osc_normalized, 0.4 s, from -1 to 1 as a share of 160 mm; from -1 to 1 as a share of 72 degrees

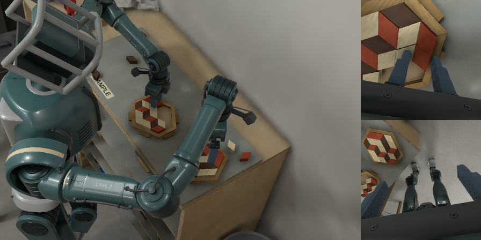R 476 -69 396, 0 0 -100, 0 -100 0, 110. L 318 362 52, 0 1 -100, 40 92 1, 34. Base. Camera 319 -927 1527, 5 63 -77, 100 3 8

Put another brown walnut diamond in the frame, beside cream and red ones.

[0.000, 0.000, 0.000, 0.000, 0.000, 0.000, -1.00, -0.010, 0.003, 0.098, 0.000, 0.000, 0.000, 0.39, 0.000, 0.000, 0.000]
